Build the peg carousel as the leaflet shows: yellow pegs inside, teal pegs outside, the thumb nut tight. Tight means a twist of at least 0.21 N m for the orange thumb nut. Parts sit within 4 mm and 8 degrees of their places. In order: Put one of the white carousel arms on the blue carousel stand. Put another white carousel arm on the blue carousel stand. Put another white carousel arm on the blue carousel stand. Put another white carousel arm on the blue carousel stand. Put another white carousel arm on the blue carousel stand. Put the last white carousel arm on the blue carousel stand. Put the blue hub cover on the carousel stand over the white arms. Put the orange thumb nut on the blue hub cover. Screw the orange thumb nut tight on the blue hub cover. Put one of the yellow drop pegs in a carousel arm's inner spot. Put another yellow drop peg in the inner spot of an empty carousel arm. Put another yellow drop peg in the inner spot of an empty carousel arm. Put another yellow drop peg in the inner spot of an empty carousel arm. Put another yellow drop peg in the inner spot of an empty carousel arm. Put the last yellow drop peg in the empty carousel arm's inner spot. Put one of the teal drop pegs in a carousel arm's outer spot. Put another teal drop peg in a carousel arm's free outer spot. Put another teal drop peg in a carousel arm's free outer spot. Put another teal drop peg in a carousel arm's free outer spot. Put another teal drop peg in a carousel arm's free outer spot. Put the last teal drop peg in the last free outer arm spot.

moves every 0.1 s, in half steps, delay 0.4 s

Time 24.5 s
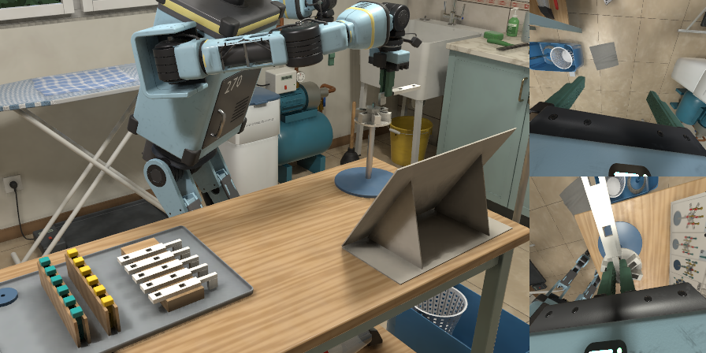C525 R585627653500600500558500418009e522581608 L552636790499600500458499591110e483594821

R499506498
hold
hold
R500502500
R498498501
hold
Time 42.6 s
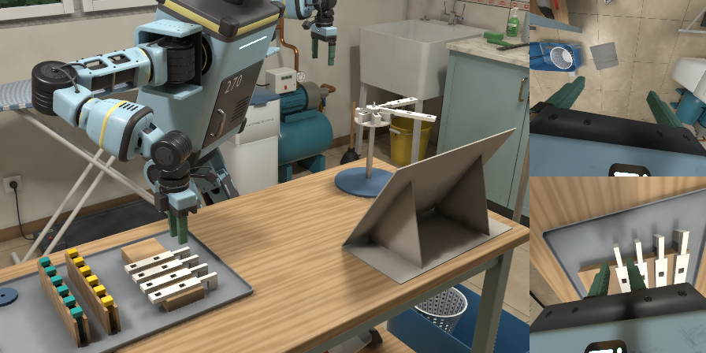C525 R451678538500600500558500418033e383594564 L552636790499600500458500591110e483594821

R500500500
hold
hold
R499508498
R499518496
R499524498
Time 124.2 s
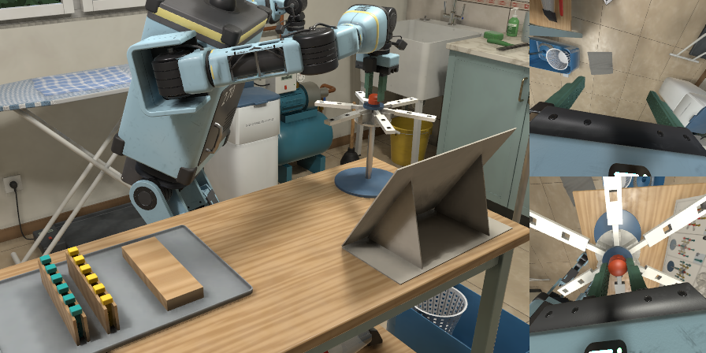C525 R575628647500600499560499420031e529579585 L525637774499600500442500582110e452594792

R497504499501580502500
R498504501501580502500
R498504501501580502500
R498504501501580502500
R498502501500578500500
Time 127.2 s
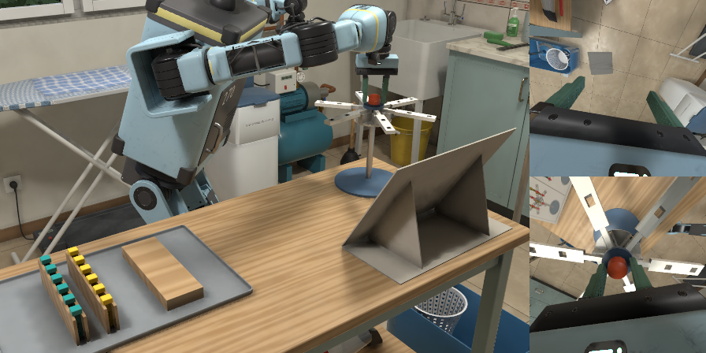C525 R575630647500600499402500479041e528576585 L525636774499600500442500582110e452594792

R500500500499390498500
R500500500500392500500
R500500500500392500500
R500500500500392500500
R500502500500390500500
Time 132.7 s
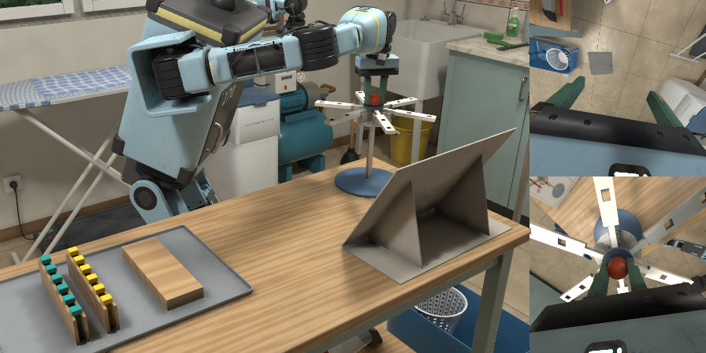C525 R575630647500600499400500509031e528576586 L526637774499600500442499582110e452594792

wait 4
R500496500
hold
hold
R500496500500500500514
R500496500500500500510
hold
hold
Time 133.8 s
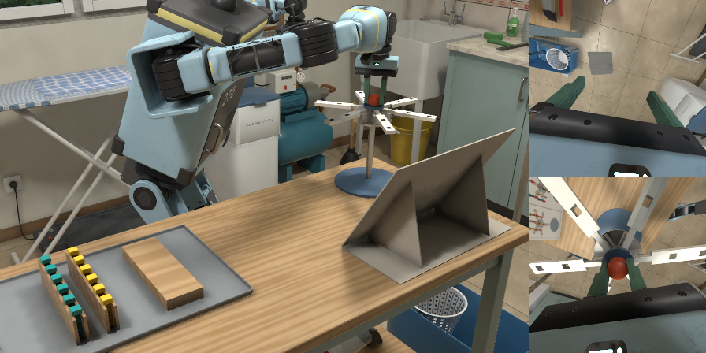C525 R575630647500600499404500529031e528575585 L526637774499600500442499582110e452594792

R500502500500492500500
R500502500500470500500
R498500501500444500500
R500500500499418498500
R500500500499400498500
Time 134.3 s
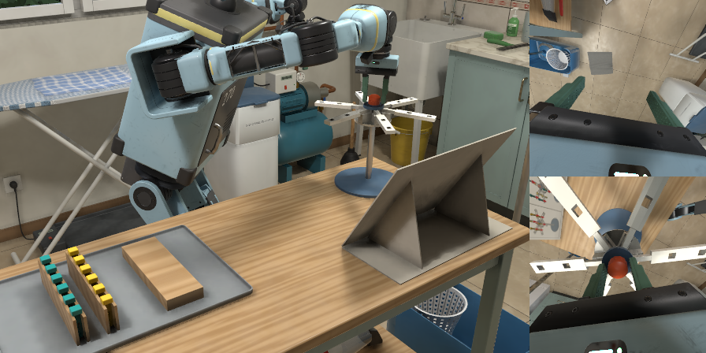C525 R575630647500600499404500528041e528575586 L526637774499600500442499582110e452594792

R500500500500392500500
R500500500500392500500
R500500500500392500500
R500500500500390500500
R500500500499392498500
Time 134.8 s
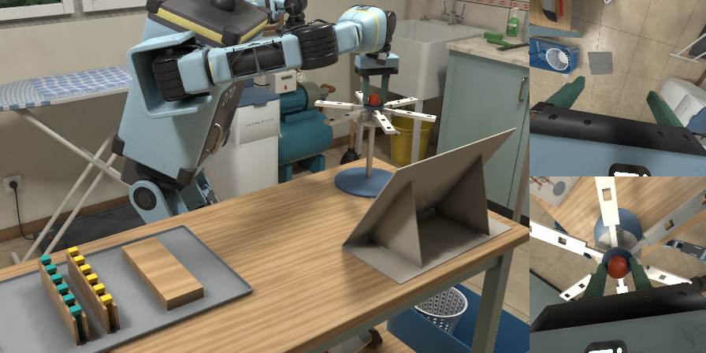C525 R575630647500600499412500452041e529577585 L526637774499600500442499582110e452594792

R500500500499392498500
R500500500500390500500
R502500499498392501500
R500500500500390500500
R498500501500390500500
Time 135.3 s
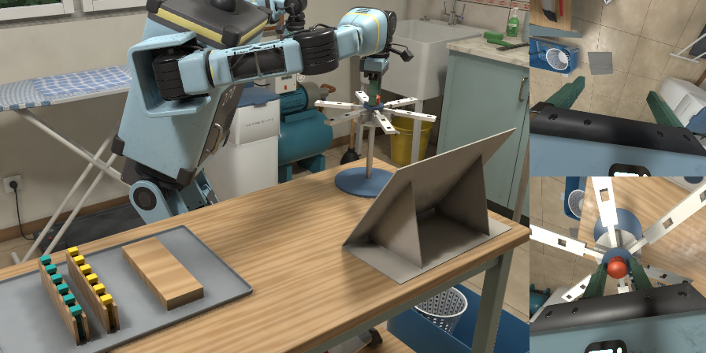C525 R575630647500600499484500401041e529580585 L526637774499600500442499582110e452594792

R500500500500392500500
R500500500500392500500
R500502500500392500500
R500500500500390500500
R500500500500390500500
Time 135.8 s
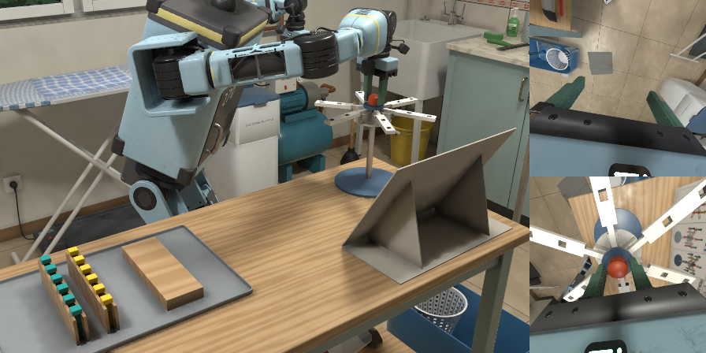C525 R575630647500600499576500435041e529582585 L526637774499600500442499582110e452594792

R500500500499392498500
R500500500500392500500
R500500500500392500500
R500500500500392500500
R500500500500390500500
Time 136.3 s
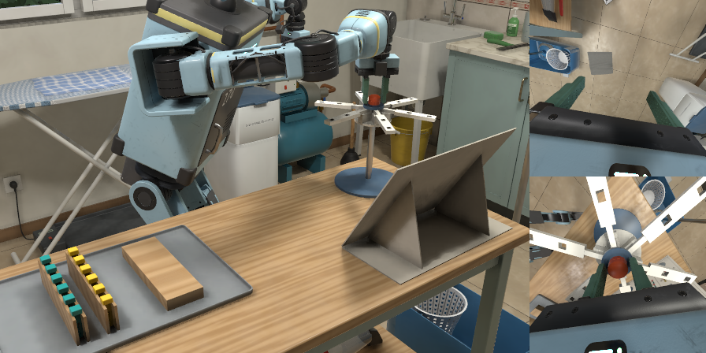C525 R575630647500600499592500540041e530583585 L526637774499600500442499582110e452594792

R500500500500392500500
R500500500500392500500
R500500500500390500500
R500500500500396500482
R500500500500416500500
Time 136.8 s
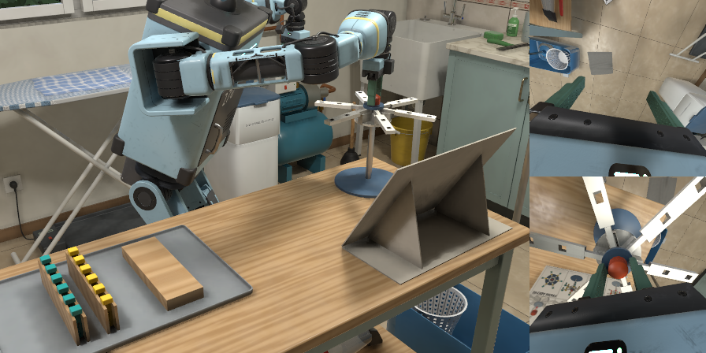C525 R575630647500600499515501599041e530584585 L526637774499600500442499582110e452594792

R500500500499446498500
R500500500499498498500
R500500500500546500500
R500500500500582500500
R500500500500602500490
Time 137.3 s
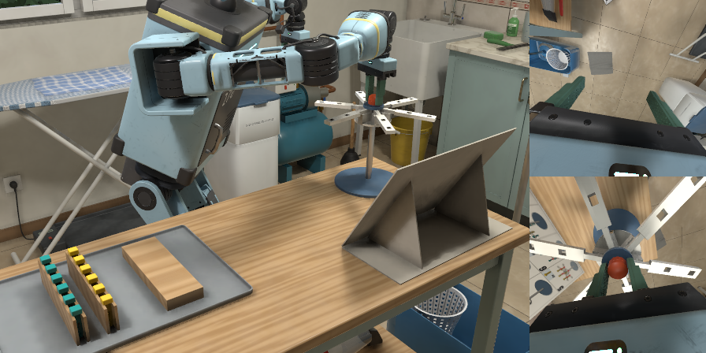C525 R575630647500600500438500579031e530585585 L526637774499600500442500582110e452594792

R500500500501608502500
R500500500500610500500
R500500500500610500500
R499500498501610502500
R499500498501610502500e497490499
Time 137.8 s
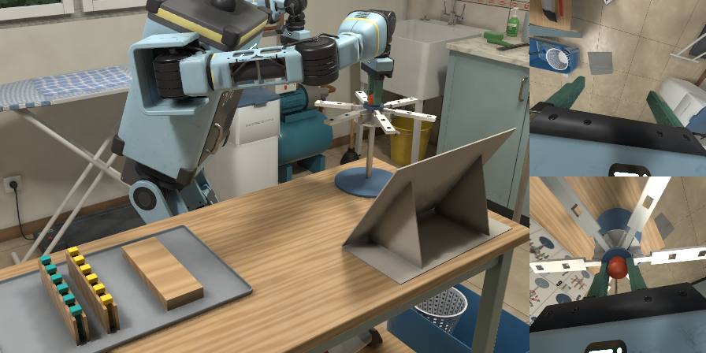C525 R575630647500600499506501600031e530585585 L526637774499600500442500582110e452594792

R499500498500608500500
R499500498500610500500
R499500498500608500500
R499500498500608500500
R499500498502608499500
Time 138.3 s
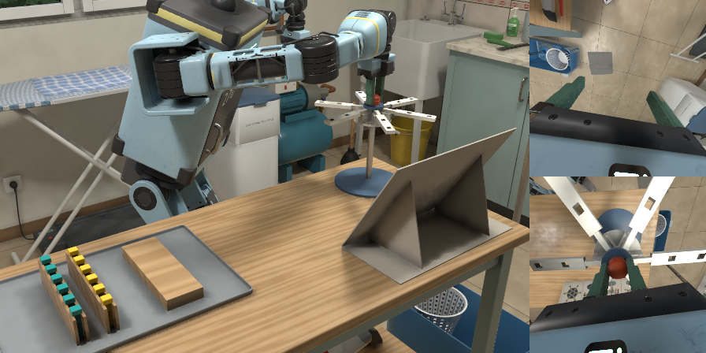C525 R575630647500600499583500556031e529583585 L526636774499600500442500582110e452594792

R499500498502610499500
R499500498500610500500
R499500498500610500500
R497500499502608499500
R497500499500608500500
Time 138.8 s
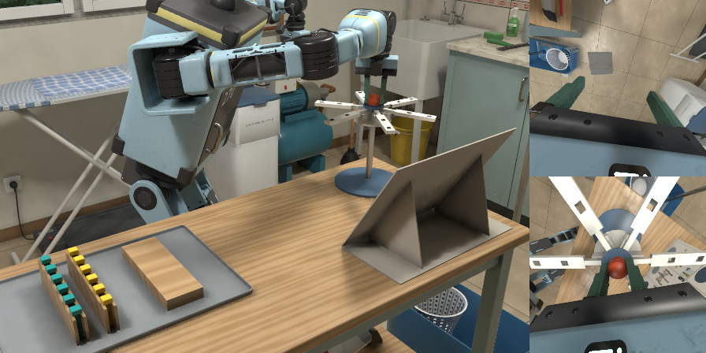C525 R575630647500600499591499459031e529582585 L526637774499600500442499582110e452594792

R497500499501608502500
R497500499503610501500
R497500499500610500500
R498500501500610500500
R498500501502608499500
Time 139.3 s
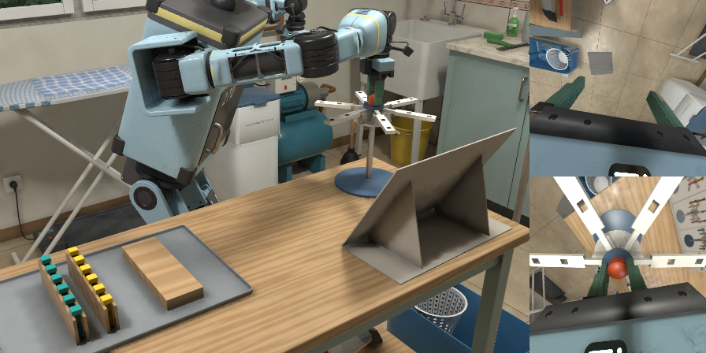C525 R576630647500600499504499400031e529580585 L526637774499600500442499582110e452594792

R498500501502608499500e497486499
R498500501502608499500
R498500501502610499500
R498500501502604499500
R498500501502586499500
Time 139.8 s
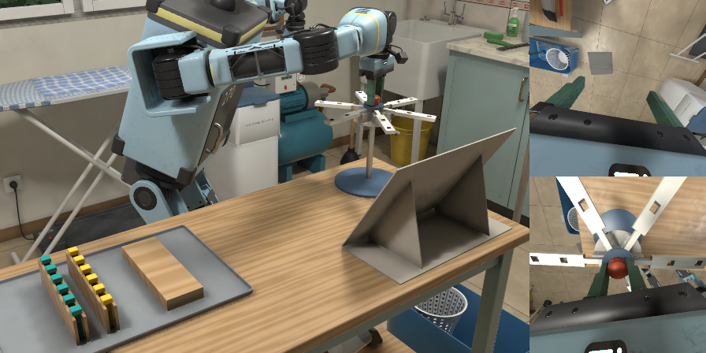C525 R576630646500600499417499444031e529578585 L526637774499600500442500582110e452594792

R499500503502560499500
R501500502502530499500
hold
hold
hold
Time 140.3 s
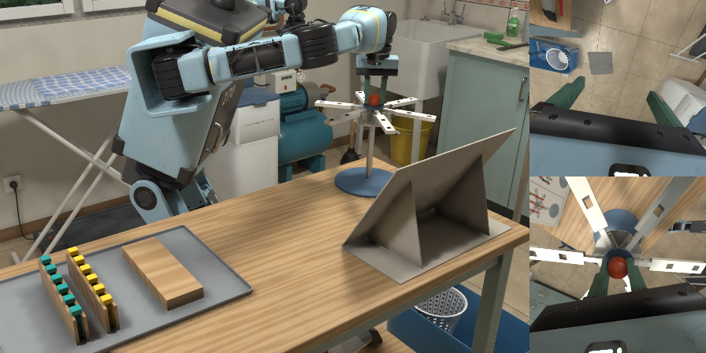C525 R575630646500600499403500524031e528576586 L526637774499600500442499582110e452594792

R500500500500500500515
R500500500500500500510
hold
R500500500
hold
R500500500502482499500
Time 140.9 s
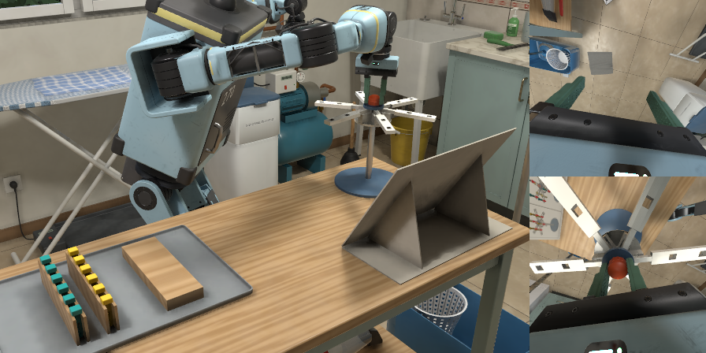C525 R575630647499600499404500528041e528576586 L526636774499600500442499582110e452594792

R500500500500458500500
R500500500499430498500
R500500500499406498500
R500500500500394500500
R500500500500392500500
R500500500500392500500
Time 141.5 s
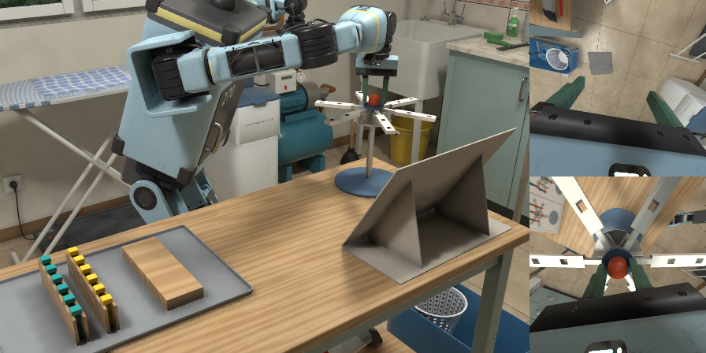C525 R575630647500600499400500507041e528576585 L526636774499600500442499582110e452594792

R500500500500392500500
R500500500500392500500
R500500500499392498500
R500500500499392498500
R500500500500390500500
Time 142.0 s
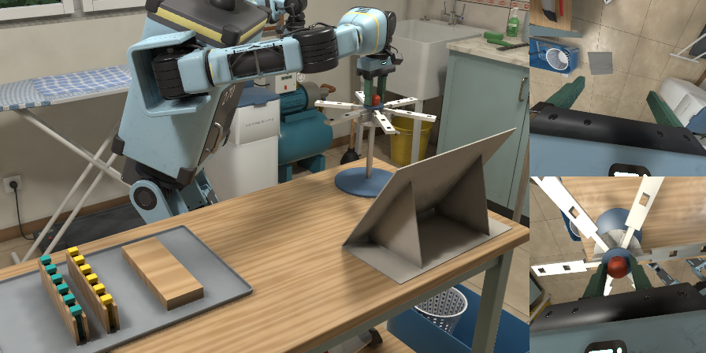C525 R575630647500600500447499415041e529579585 L526636774499600500442500582110e452594792

R500500500500390500500
R500502500500392500500
R500502500499392498500
R500500500499392498500
R500498500500390500500
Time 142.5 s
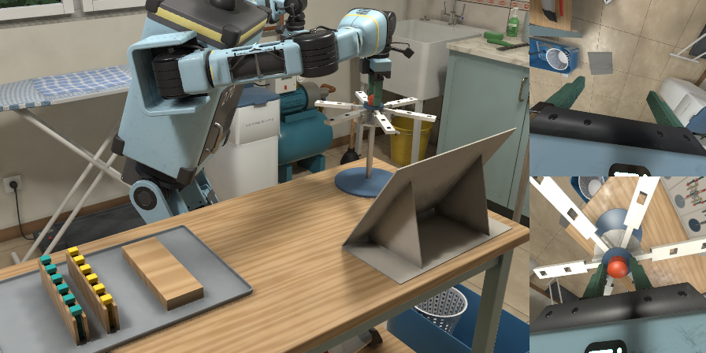C525 R575630647500600500535500406041e529581585 L525636774499600500442500582110e452594792

R502500499500392500500
R500500500500392500500
R500500500498392501500
R500500500498392501500
R500502500500390500500
